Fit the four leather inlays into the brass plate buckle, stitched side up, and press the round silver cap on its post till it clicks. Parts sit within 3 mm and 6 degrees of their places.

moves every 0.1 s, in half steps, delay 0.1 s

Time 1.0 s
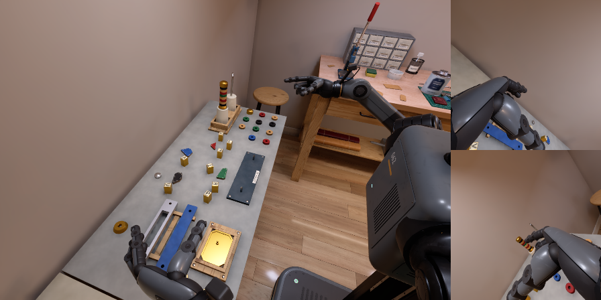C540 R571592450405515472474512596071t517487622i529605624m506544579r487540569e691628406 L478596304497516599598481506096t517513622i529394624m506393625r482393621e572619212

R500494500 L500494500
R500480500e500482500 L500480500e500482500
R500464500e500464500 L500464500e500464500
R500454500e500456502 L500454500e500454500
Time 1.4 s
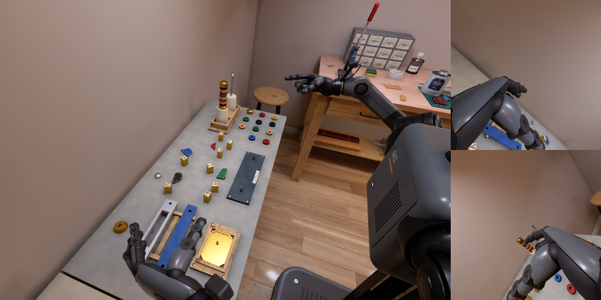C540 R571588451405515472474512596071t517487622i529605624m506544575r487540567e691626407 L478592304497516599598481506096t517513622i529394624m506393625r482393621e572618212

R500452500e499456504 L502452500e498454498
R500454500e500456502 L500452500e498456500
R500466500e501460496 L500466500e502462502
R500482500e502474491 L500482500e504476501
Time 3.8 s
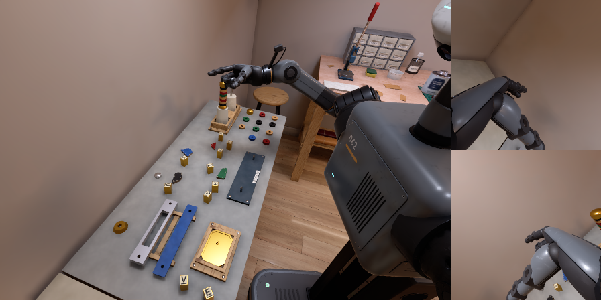C540 R502576426423515439440511579071t517487622i529605624m506544575r487540567e630613430 L471581255460516590588481543096t517513622i529394623m506393625r482393621e592604205

hold
hold
hold
hold
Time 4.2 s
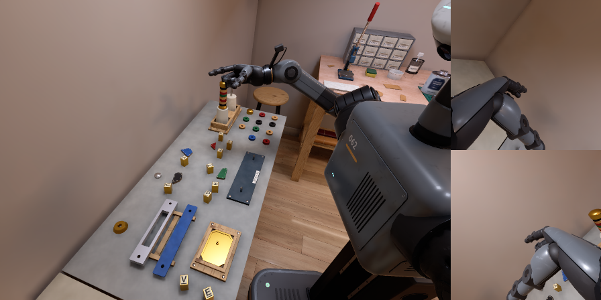C540 R502577426422515439440512579071t517487622i529605624m506544575r487540567e631613430 L470581255460516590589481542096t517513622i529394623m506393625r482393621e592604205

hold
R499498496498498500500
R495492489497496505500
R493482477492492508500e493498506
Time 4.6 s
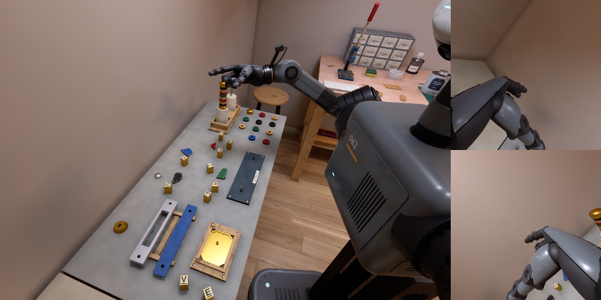C540 R502576425423514438439512578071t517487622i529605624m506544575r487540567e630613430 L471581255460516590589481543096t517513622i529394623m506393625r482393621e592604205

R491472467487488513500e488494511
R489464459481486517500e487498513
R488454454476482520500e481500515
R489446451470480523500e479498517
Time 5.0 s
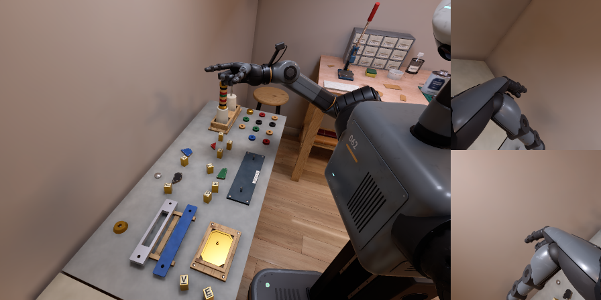C540 R500569417429498430430513570071t517487622i529605624m506544575r487540567e628612432 L471581255460516590588481543096t517513622i529394623m506393625r482393621e592604205

R492442455464482524500e475498518
R491438459458482524500e472498521 L500500502
R489438468451482521500e466496522
R485444481444484517500e464496520
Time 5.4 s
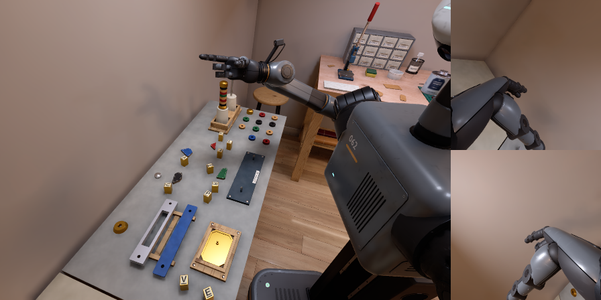C540 R498554407443466426418518555071t517487622i529605624m506544575r487540567e622611436 L471581255460516590588481543096t517513622i529394623m506393625r482393621e592604205

R478454495439488512500e462494523
R467470507435494504500e461488525
R455494520433500494500e460486523
R443524531433504482500e460482523
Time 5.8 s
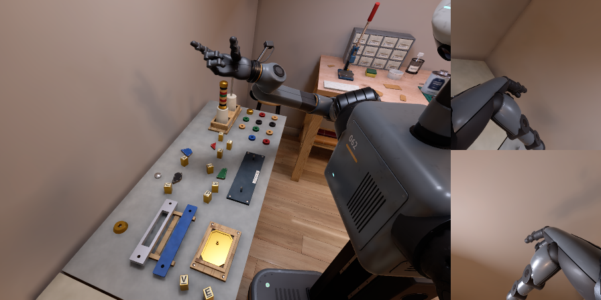C540 R492544407451431446413534536071t517487622i529605624m506544575r487540567e614609442 L471581255460516590588481543096t517513622i529394623m506393625r482393621e592604205

R433556538434510470500e458478524
R426594537437518457500e459472526
R429632532445522445500e458468524
R443666527452526433500e460466523
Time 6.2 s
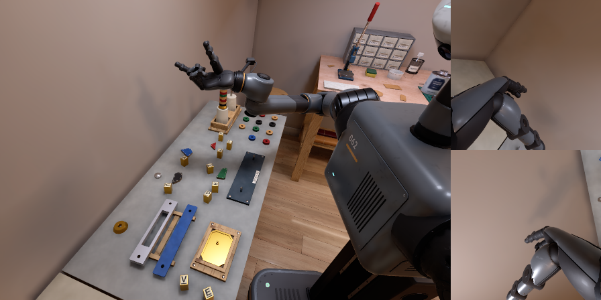C540 R476559417430430487429568518071t517487622i529605624m506544575r487540567e605605447 L471581255460516590588481543096t517513622i529394623m506393625r482393621e592604205

R467688528456532424500e460464521
R500692537450538423500
R533670554430550436500e485488505
R549622563409564461500e501510496
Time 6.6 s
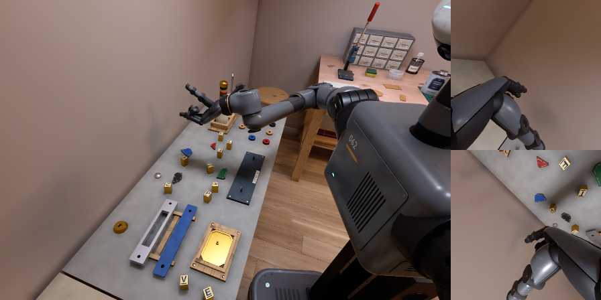C540 R471602426406479528477597496071t517487622i529605623m506544575r487540567e597600450 L470581255460516590588481543096t517513622i529394623m506393625r482393621e592604205

R550572560404572484500e510526490
R547544553405574499500e517534484 L500500500
R545534545411574506500e520536481
R546530539415574507500e522534479
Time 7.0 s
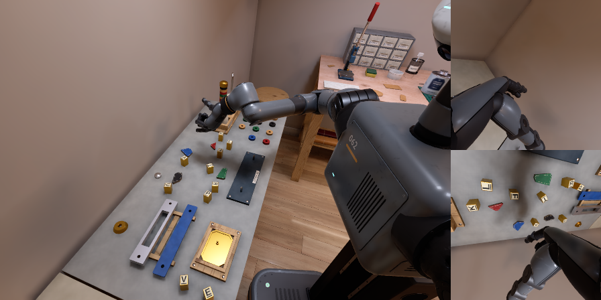C540 R482619440433525570469576443071t517487622i529605623m506544575r487540567e599604448 L470581255460516590588481543096t517513622i529394623m506393625r482393621e592604205

R546528531419572506500e522532479
R546524523426568506500e524528478
R545522517430566506500e524526478
R541518511435562502500e520522479
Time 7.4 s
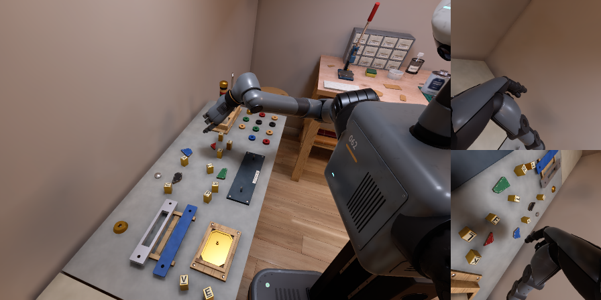C540 R494627446469567567432534435071t517487622i529605623m506544575r487540567e605612443 L470581255460516590588481543096t517513622i529394623m506393625r482393621e592604205

R539514508439560501500e518520480
R534512507445554500500e518518482
R532508505449550499500e518516482
R528504504455544500500e516514482
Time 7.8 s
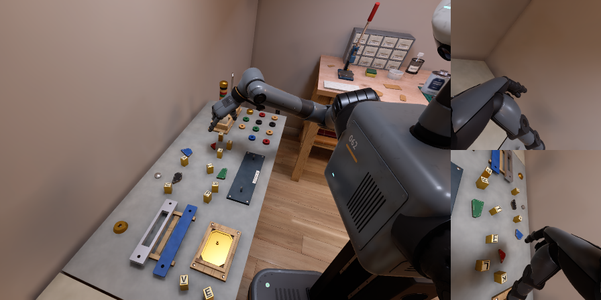C540 R503631447492592537408508461071t517487622i529605623m506544575r487540567e610616439 L470581255460516590588481543096t517513622i529394623m506393625r482393621e592604205

R525504503461538499500e515512484
R523504501467532499500e513510487
R516502500473526500500e512508489
R513500501479522499500
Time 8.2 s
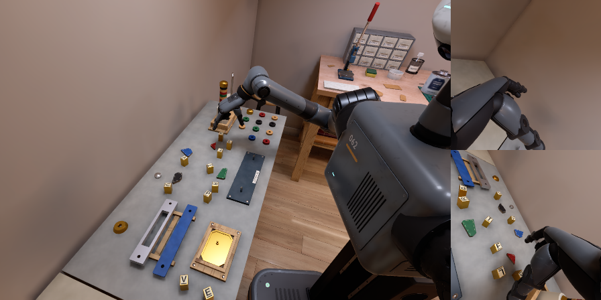C540 R509632446499599510401500486071t517487622i529605623m506544575r487540567e613619435 L470581255460516590588481543096t517513622i529394623m506393625r482393621e592604205

R511500502485516499500
R506500501492508500500
hold
hold
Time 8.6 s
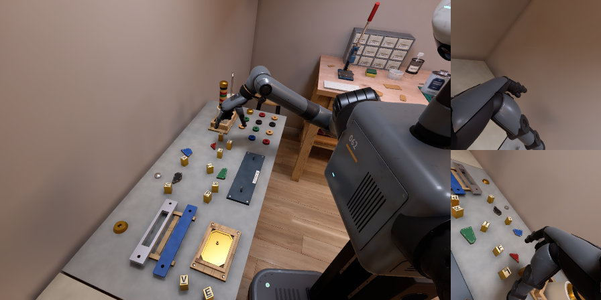C540 R511632446500600500400500496071t517487622i529605623m506544575r487540567e614621433 L470581255460516590588481543096t517513622i529394623m506393625r482393621e592604205

R492508502500502500500t500501500i500497501
R484518503500504500500t500506502i499488502
R477530505500506500500t500512502i499484499
R471538508500506500500t500514501i499486497
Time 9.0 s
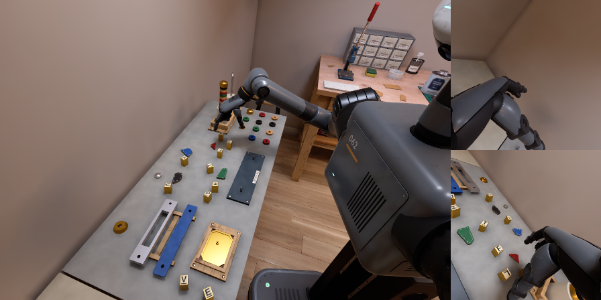C540 R508634446500600500400500498065t517490623i528598625m506544575r487540567e613621433 L470581255460516590588481543096t517513622i529394623m506393625r482393621e592604205

R469542509502506500500t500510500i499489491
R469540509502508500500t500508495i499489486
R467540509500508500500t500510488i499489488
R467538509500506500500t500512485i499490493
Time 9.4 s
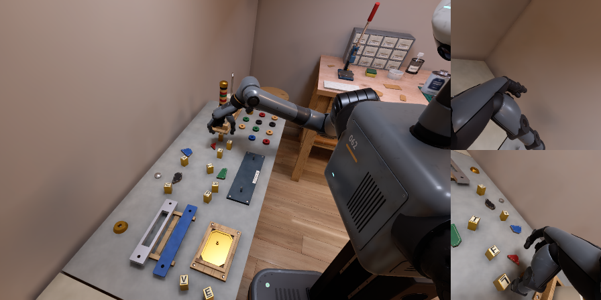C540 R501644448501600500400501504041t517505622i527580614m506544575r487540567e609623433 L470581255460516590588481543096t517513622i529394623m506393625r482393621e592604205

R473530506t500511488i499490498
R480522504t500510493i500494499
R488512503t500510497i500496499
R494506501t500501499i500496499m500500499
